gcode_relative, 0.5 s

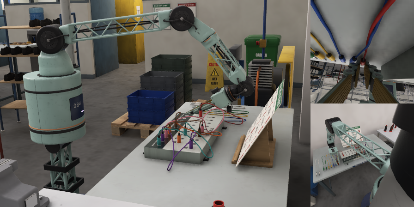R 657 294 26, -87 0 -50, 1 -100 0, 13. Base. Camera 1190 -1621 633, -35 90 -26, 94 35 -4

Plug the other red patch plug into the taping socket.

G91 G1 X0.0 Y-4.7 Z0.0 A0.0 B0.0 C0.0 S0.0
